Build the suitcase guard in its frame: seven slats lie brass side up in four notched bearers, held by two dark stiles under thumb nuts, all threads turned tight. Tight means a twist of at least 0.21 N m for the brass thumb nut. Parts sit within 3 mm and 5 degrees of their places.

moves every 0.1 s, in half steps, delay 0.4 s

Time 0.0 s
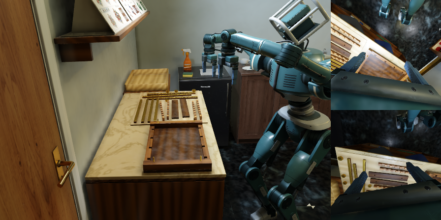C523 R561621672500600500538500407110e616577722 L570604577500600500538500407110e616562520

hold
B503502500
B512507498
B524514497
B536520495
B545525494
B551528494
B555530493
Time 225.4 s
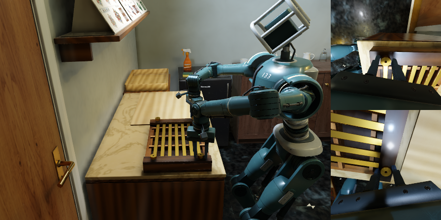C523 R530660591500600500454500589033e564611657 L528660496499600500401499511033e568579438

R500500500500588500500 L500500500500586500500
R500500500500610500494 L500500500500608500494
R500500500500614500500 L500500500500614500500
R500500500500612500500 L500500500499614498500e498502501
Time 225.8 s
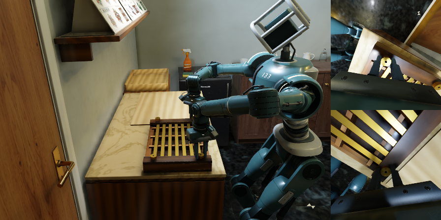C523 R530660591500600500426500567027e564611657 L528660496499600499403499477026e568578438

R500500500500612500500 L500500500499614498500
R500500500500614500500e501502502 L500500500500612500500
R500500500500614500500 L500500500500612500500
R500500500500614500500 L500500500498614501500e500502500
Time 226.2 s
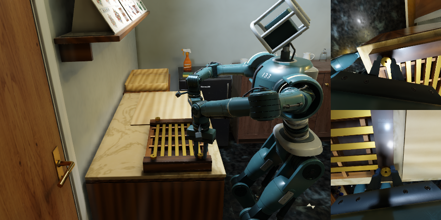C523 R530660591500600500496500600027e564612657 L528660496499600500415499553026e568580437

R500500500500612500500 L498500501500614500500
R500500500500612500500 L498500501500614500500
R500500500500614500500e501506497 L498500501500612500500
R500500500500614500500 L498500501500612500500
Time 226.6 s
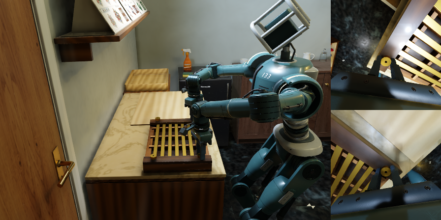C523 R530660591500600500564500577027e564613657 L528660496499600500472500596026e568581437

R500500500500614500500 L498500501500614500500e498502501
R500500500500612500500 L498500501500614500500
R500500500500612500500 L499500503500612500500
R500500500500614500500e500504500 L499500503500612500500e501500497
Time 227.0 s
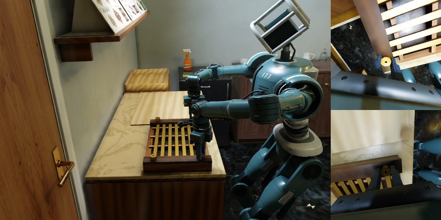C523 R530660591500600500600500494027e565615656 L528660496500600500561501579026e568582436

R500500500500614500500 L499500503500614500500
R500500500500612500500 L499500503500614500500
R500500500500612500500 L501500502502614499500
R500500500500614500500 L501500502500614500500e500502500
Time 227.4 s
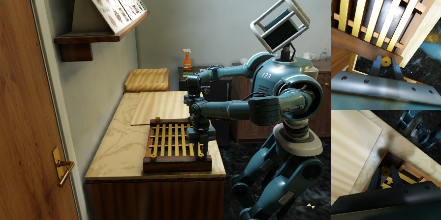C523 R530660591500600500563500422027e565617656 L528660496499600499600501508026e568583436

R500500500500614500500 L501500502500612500500
R500500500500612500500e501506497 L501500502499612498500
R500500500500612500500 L501500502499612498500
R500500500500614500500 L501500502499614498500
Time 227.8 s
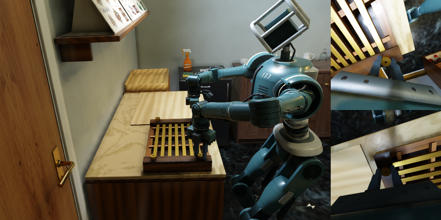C523 R530660591500600500484500401027e565619656 L528660496499600500572501431026e569584436

R500500500500612500500 L501500502500614500500e502498499
R500500500500612500500 L501500502500614500500
R500500500499606498500e501508497 L500500500500606500500
R500500500500568500500 L500500500500566500500
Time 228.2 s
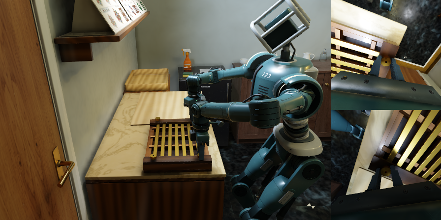C523 R530660591500600500416500446027e565621655 L528660496499600500498500400026e568585435

L500500500500524500500
R500500500500504500500
hold
R500500500500500500510 L500500500500500500510
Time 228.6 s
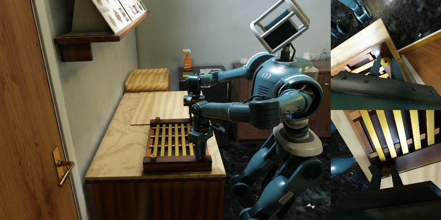C523 R530660591500600500402500520027e566624654 L528660496499600500428499430026e569585435

R500500500500498500506 L500500500500498500507
R500500500500490500500 L500500500500490500500
R500498500500452500500 L500500500500452500500
R500498500500412500500 L500500500500412500500
R500500500500392500500 L500500500500392500500e498492504
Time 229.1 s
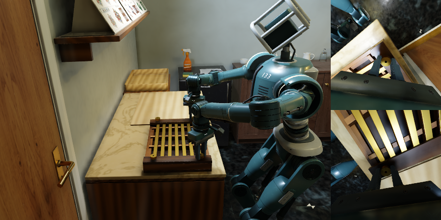C523 R530660591500600500403500524027e566624654 L528660496499600500425499434028e569585435

R500502500500388500500 L500500500500388500500
R500500500500388500500 L500498500500386500500
R500500500500388500500 L500500500500388500500
R500500500500388500500 L500500500500388500500e502494499
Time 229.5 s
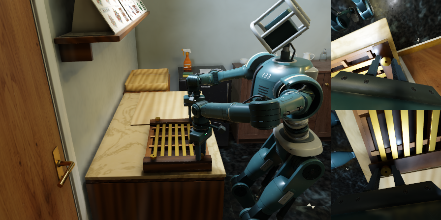C523 R530660591500600500400500490033e566623654 L528660496499600500452499412033e569586435

R500500500500388500500 L500500500501388502500
R500500500500386500500 L500498500501388502500e501492502
R500500500500386500500 L500500500500388500500
R500500500500388500500 L500500500500388500500
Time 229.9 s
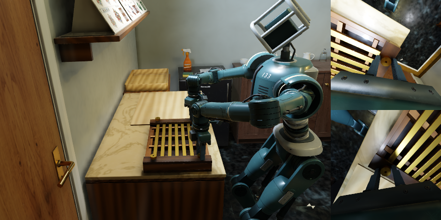C523 R530660591500600500440500420033e565620655 L528660496499600500532500405033e568585436

R500500500500388500500e498484504 L500500500501388502500e502494499
R500500500500388500500 L500500500501388502500
R500500500500388500500 L501500502502388499500
R500500500500388500500 L501500502502388499500e499494503
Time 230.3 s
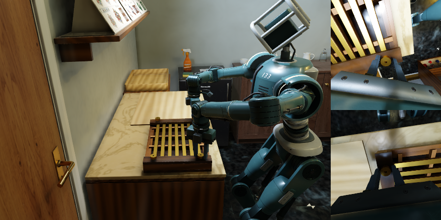C523 R530660591500600500509500400033e565618656 L528660496499600500587501451033e568583436

R500500500500388500500 L500500500500386500500
R501500502500388500500 L500500500500388500500
R498500501500388500500 L500500500500388500500e498496504
R500500500499388503500 L499500498500388500500
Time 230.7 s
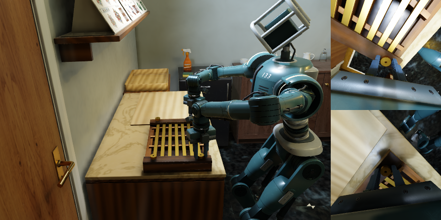C523 R530660591500600500579500439033e565616656 L528660496499600500595501531033e568583436

R500500500498388501500 L500500500501388502500
R500500500500388500500 L500500500500388500500e499492503
R499498498501388502500 L500500500500388500500
R500500500501386502500 L500500500500386500500
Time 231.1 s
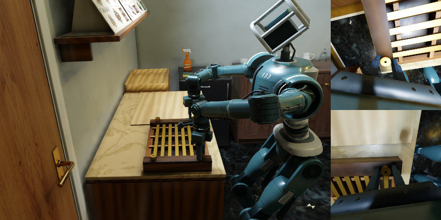C523 R530660591501600500596500528033e564614656 L528660496500600500531500595033e568582437

R500500500500386500500 L500500500500386500500e499492503
R500500500500388500500 L500500500500388500500
R500500500500388500500e498488501 L500500500500388500500
R501500502500388500500 L500500500500388500500
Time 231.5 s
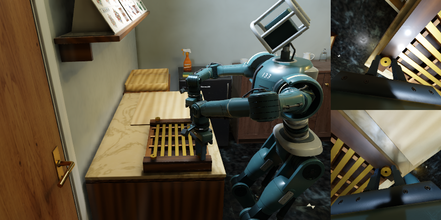C523 R530660591500600500545500589033e564613657 L528660496499600500451500587033e568580437

R500500500500396500488 L500500500500396500488e499490506
R500500500500432500500 L500500500500432500500
R500500500500480500500 L500500500500480500500
R500500500500540500500 L500500500500540500500
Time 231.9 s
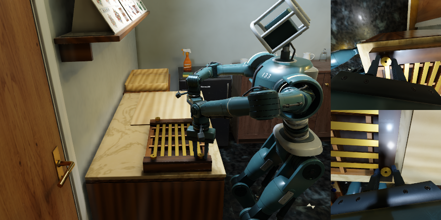C523 R530660591500600500464500593033e564611657 L528660496499600500403499522033e568579438

R500500500500588500500 L500500500500588500500
R500500500500610500500e500502500 L500500500500610500494e501504497
R500500500500614500500 L500500500500614500500
R500500500500614500500 L500500500500614500500
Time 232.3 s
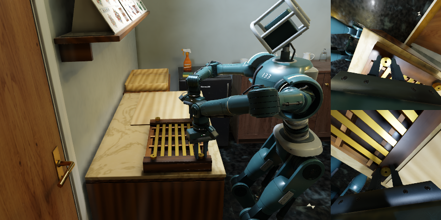C523 R530660591500600500424500565026e564610657 L528660496499600500404499473026e568578438

R500500500500612500500 L500500500500612500500
R500500500500612500500 L500500500500612500500e500502500
R500500500500614500500 L500500500500614500500
R500500500500614500500e500500500 L500500500498614501500
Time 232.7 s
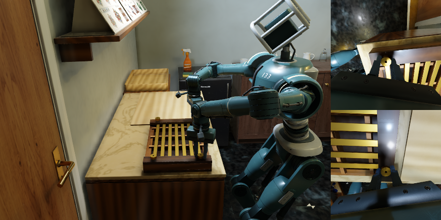C523 R530660591500600500486500599025e564611657 L528660496499600500410499544026e568579437

R500500500500612500500 L500500500498612501500
R500500500500612500500 L500500500499612498500
R500500500500614500500 L500500500499614498500e498502501
R500500500500614500500 L500500500500614500500
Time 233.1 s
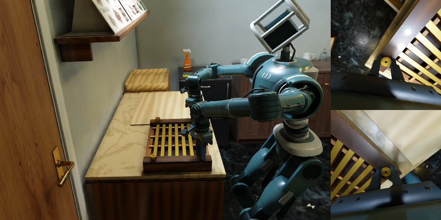C523 R530660591500600500564500577025e564613657 L528660496499600500473500596026e568580437

R500500500500612500500 L498500501500612500500
R500500500500612500500 L498500501498612501500
R500500500500614500500e502506499 L500500500500614500500e500502500
R500500500500614500500 L500500500500614500500
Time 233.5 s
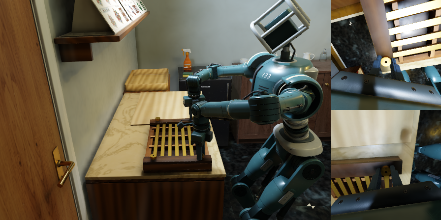C523 R530660591500600500599500514025e565614657 L528660496499600500544500590026e568582436

R500500500500612500500 L500500500500612500500
R500500500500612500500 L500500500500612500500e500502500
R500500500500614500500 L500500500500614500500
R500500500500614500500e501508497 L500500500500614500500
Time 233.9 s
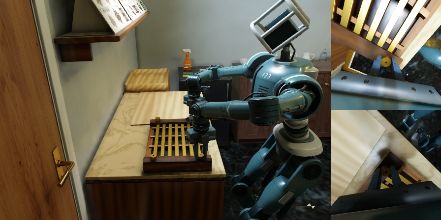C523 R530660591500600500570500428025e565617656 L528660496499600500598501517026e568583436

R500500500500612500500 L500500500498612501500
R500500500500614500500 L500500500498614501500
R500500500500614500500 L500500500500614500500e500502500
R500500500500614500500e502508499 L498500501500614500500
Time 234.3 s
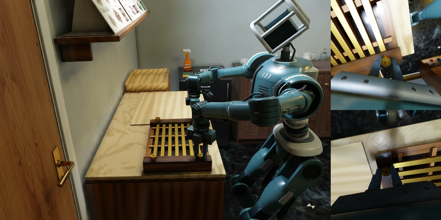C523 R530660591500600500494500400025e565619655 L528660496499600500579501439025e569584436

R500500500500612500500 L498500501498612501500
R500500500500612500500 L498500501498612501500
R500500500500606500500 L498500501497606499500e497502502
R500500500500568500500 L498500501498568501500
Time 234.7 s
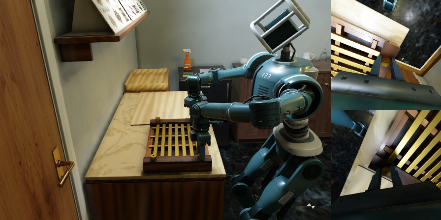C523 R530660591500600500422500438025e565622655 L528661496499600500507500400025e569585435

hold
L498500501500504500500
hold
hold
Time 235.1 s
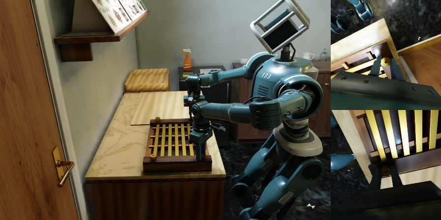C523 R530660591500600500400500505025e566624654 L528661496499600500440500420025e569586435

R500500500500498500510 L498500501500498500510
R500500500500490500508 L498500501500488500508
R500500500500452500500 L501500502500450500500
R500500500500412500500 L503500501500410500500e499492503
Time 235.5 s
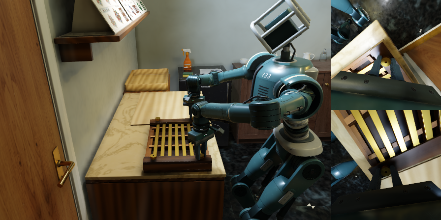C523 R530660591500600500403500525025e566624654 L528661496499600500424499435025e569586435

R500498500498392501500 L500500500500392500500
R500498500498388501500e499484506 L500500500500388500500
R500500500500388500500 L500500500500388500500
R500500500500388500500 L500500500501388502500
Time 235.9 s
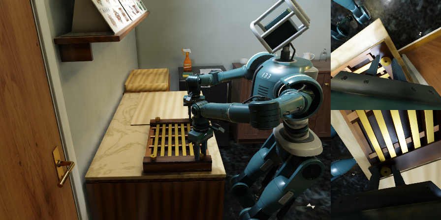C523 R530660591500600500401500510033e566624654 L528661496499600500436499424033e568586435

R500500500500388500500 L500500500501388502500e499496503
R500500500500388500500 L500500500500388500500
R500500500501388502500 L500498500500388500500
R500500500501388502500e498484504 L500500500502388499500e501494502
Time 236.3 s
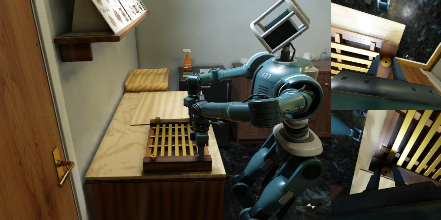C523 R530660591500600500424500435033e566621655 L528661496499600500511500401033e568585436

R500500500500388500500 L500500500501388502500
R500500500500388500500 L500500500501388502500
R500500500500388500500 L500500500500388500500e500494500
R500500500500388500500 L500500500500388500500
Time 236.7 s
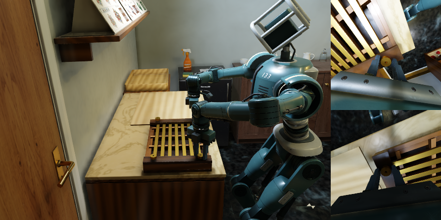C523 R530660591500600500497500400033e565619655 L528660496499600499581500441033e568584436

R498500501500388500500 L500500500500388500500
R500500500500388500500 L500500500500388500500e499494503
R500500500500388500500 L500500500501388502500
R500500500500388500500 L500500500501388502500
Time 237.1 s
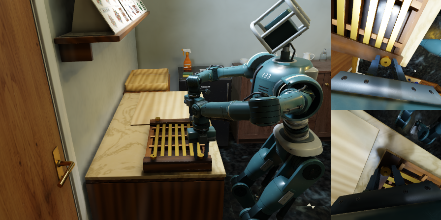C523 R530660591500600500572500430033e565616656 L528661496499600500598501520033e568583436

R500500500501388502500 L500500500500388500500e500496500
R500500500501388502500 L500500500500386500500
R501500502500388500500 L500500500500388500500e499490503
R500500500500388500500 L500500500500388500500
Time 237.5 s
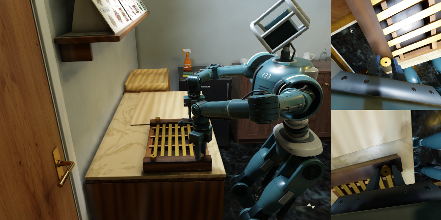C523 R530660591500600500600500506033e565615656 L528660496499600500551501586033e568582437

R500500500500388500500 L500500500501388502500
R500500500500388500500e499488503 L500500500501388502500e501492502
R500500500500388500500 L500500500500388500500
R500500500500388500500 L500500500500388500500
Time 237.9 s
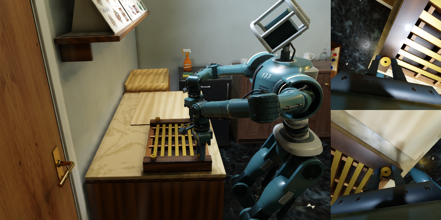C523 R530660591500600500563500578033e564613657 L528661496499600500471500596033e568581437

R500500500500388500500 L500500500502388499500e501492502
R499498498500396500467 L500500500502394499467
R500500500500432500500 L500498500500432500500
R500500500500480500500 L500500500500482500500
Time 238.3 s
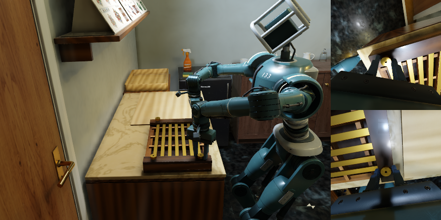C523 R530660591500600500495500600033e564611657 L528660496499600500415499552033e568579437

R500502500500540500500 L500500500500540500500
R500502500500588500500 L500500500500586500500
R500502500500608500500e501502502 L500500500500608500500e500502500
R500502500498612501500 L500500500498612501500
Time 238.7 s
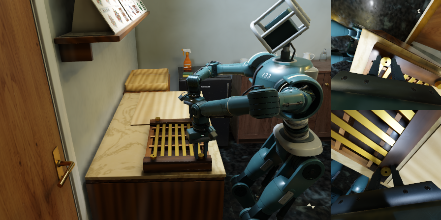C523 R530660591500600500425500566028e564610657 L528660496499600500403499475027e568578438

R500502500498612501500 L500500500498612501500
R500502500499612498500 L500500500500610500500
R500502500499612498500 L500500500500610500500e500502500
R500502500500612500500 L500500500500612500500
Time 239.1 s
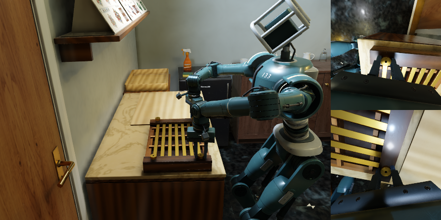C523 R530660591500600500466500594027e564611657 L528660496499600500403499525027e568579438

R500502500500610500500e502502503 L498500501500612500500
R500502500500610500500 L498500501500612500500
R500502500500612500500 L498500501498610501500
R500500500500612500500 L498500501498610501500e498502501
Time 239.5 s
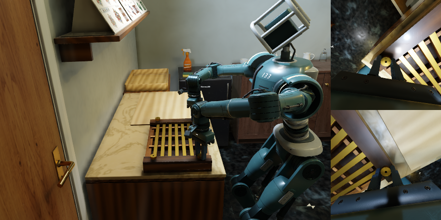C523 R530660591500600500537500593027e564613657 L528661496499600500443499582027e568580437

R499500498500612500500 L498500501498612501500
R499500498500612500500 L498500501498612501500
R499500498500612500500 L498500501498612501500
R499500498500610500500 L499500503498612501500e498500501
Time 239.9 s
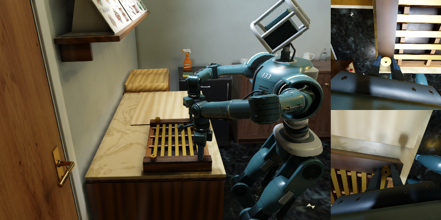C523 R530660591500600500597500526027e564614657 L528661496499600500532500595027e568582436

R499500498500610500500 L499500503498612501500
R499500498500610500500e500502500 L499500503498612501500
R499500498500612500500 L499500503500612500500
R499500498500612500500 L499500503500612500500e498502501
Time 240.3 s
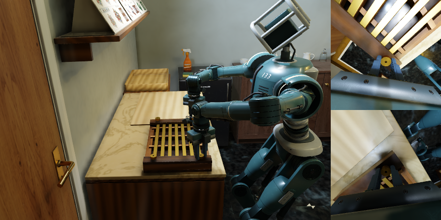C523 R530660591500600500584500446027e565616656 L528661496499600500591501541027e569583436

R499500498500612500500 L501500502500612500500
R500500500498612501500 L501500502500612500500
R502500499498614501500 L500500500500612500500e500500500
R502500499500606500500 L498500501500606500500
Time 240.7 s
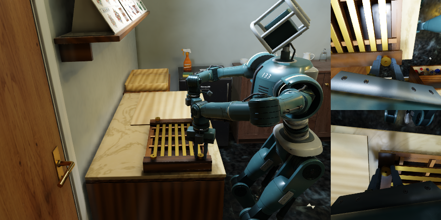C523 R530660591500600500519500402027e565617656 L528661496499600500592501461027e568584436

R500500500500568500500 L498500501500570500500
R498500501500530500500
hold
hold
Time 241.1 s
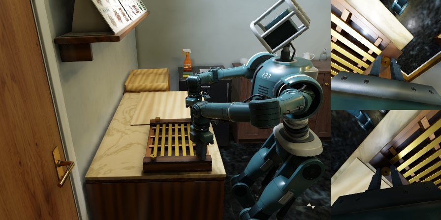C523 R530660591500600500442500419025e565620655 L528661496499600500535500406025e569584435

hold
hold
R500500500500542500500 L500500500500544500500
R500500500500574500500 L500500500500576500500
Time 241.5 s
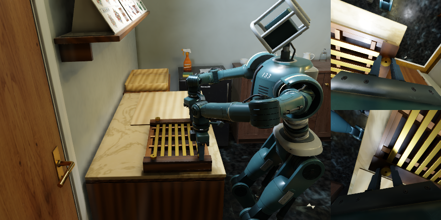C523 R530660591500600500421500439027e565621655 L528661496499600500507500400026e568585435

R500500500500556500500 L501500502500558500500
R500500500500522500500 L501500502500524500500
hold
hold
R500500500500526500500e499496503
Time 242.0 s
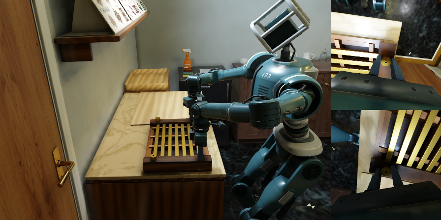C523 R530660591500600500407500462027e566622654 L528661496499600500481500402027e569585435

R500500500500546500500
R500500500500536500500
hold
hold
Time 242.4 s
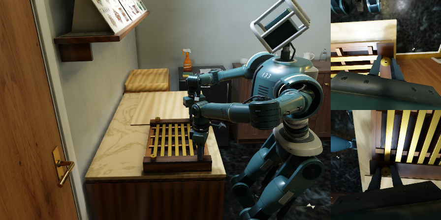C523 R530660591500600500404500471026e566623654 L528661496499600500471500404027e569586435

hold
R499500503500542500500
R501500502500576500500
R500500500500560500500
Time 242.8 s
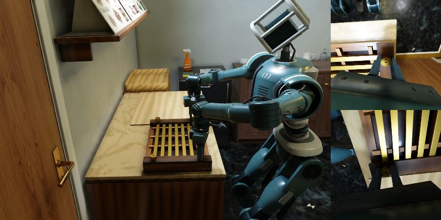C523 R530660591500600500400500491025e565623654 L528661496499600500471500404027e569586435

hold
hold
hold
R500502500500504500511 L500500500500500500511
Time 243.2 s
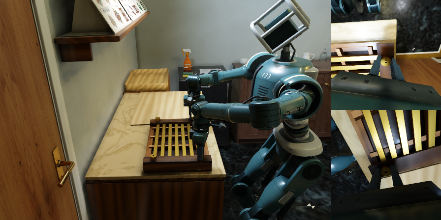C523 R530660591500600500401500517027e566624654 L528661496499600500471500404027e569586435

hold
hold
L500500500
R500482500500498500500 L500484500500498500500e503486501
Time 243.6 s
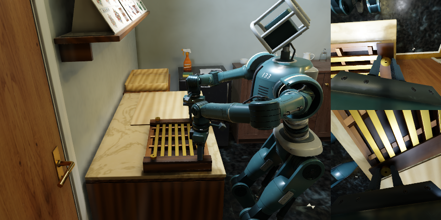C523 R530660591500600500404500527027e566624654 L528661496499600500471500404027e569586435

R498454501500492500500e489462505 L498458501500496500500
R490442499500468500506e481434508 L491444501500472500506
R477450501500432500500e481434503 L480452499500436500500
R468468502500408500500e485458495 L473468499500410500500
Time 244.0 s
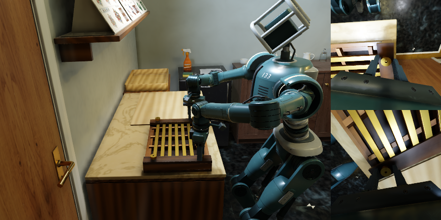C523 R530660591500600500404500528038e566624654 L528661496499600500471500404038e569586435

R465484501500400500500 L469482501500402500500
R467494500500398500500 L469492501500402500500
R464498500500398500500 L469498501500402500500
R464500500500398500500 L469500501500402500500e486488519
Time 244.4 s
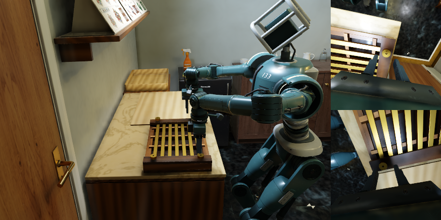C523 R527649591500600500400500494044e563614654 L525650496499600500502500400044e569581436

R465500501500398500500 L469500501501402502500e488488518
R467500500501398502500 L469498501501402502500e488490518
R467500500501398502500 L471500500501402502500e488494515
R465500501500398500500 L469500501501402502500e488492518
